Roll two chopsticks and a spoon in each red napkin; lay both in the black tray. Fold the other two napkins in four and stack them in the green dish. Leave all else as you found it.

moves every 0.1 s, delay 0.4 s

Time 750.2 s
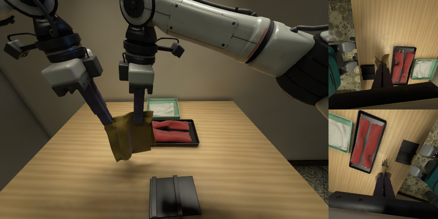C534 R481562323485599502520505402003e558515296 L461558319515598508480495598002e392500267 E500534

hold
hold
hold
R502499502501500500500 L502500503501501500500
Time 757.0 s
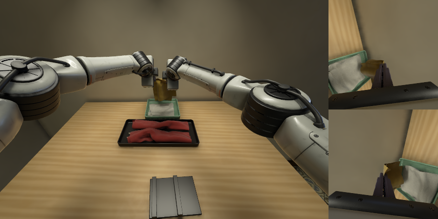C534 R505570421491554584501584446003e551535300 L485566420508554584499416554002e442524299 E500534

R501499510507499501500 L501496510507498501500
R499499510507498501500 L501496510508498501500
R499499510508498501500 L500495510508498501500e506509501
R499499510508498501500 L500495510508498501500e506512502
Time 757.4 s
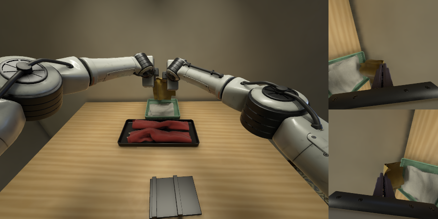C534 R505569423490549587501587451003e551536300 L485565423506549587499413549002e444524299 E500534

R499499510507498501500 L500495510507498501500e508512500
R499499509506499501500 L501495509507498501500e510511500
R499499506505499501500 L501496506505499500500e507509502
R500499504504499500500 L501497504504499500500e504507500
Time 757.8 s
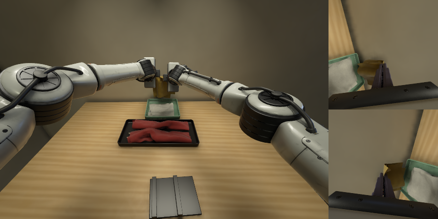C534 R505569427487540591501592460003e551539301 L485563427503540592499408540002e447527299 E500534

hold
hold
hold
R500500500
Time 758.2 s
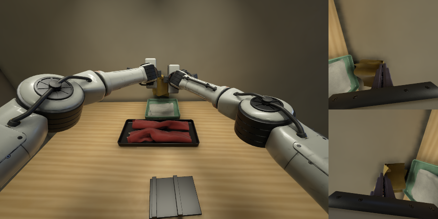C534 R505568430484532593500595467003e549542300 L485561430501532595499405532002e450531300 E500534

hold
hold
hold
hold
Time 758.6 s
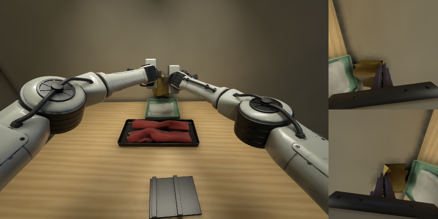C534 R505568431484531594501595468003e549542300 L485561430501531595500405531002e451532300 E500534

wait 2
R500501500 L500502500
R500503500 L500504500
R500507500 L500507500499499500500
R500510499500501500500 L500509500499498501500e504510500
R500511499 L500511499500498501500
R500511499 L499512499500498501500
R500512498499500500500 L500512499499498501500
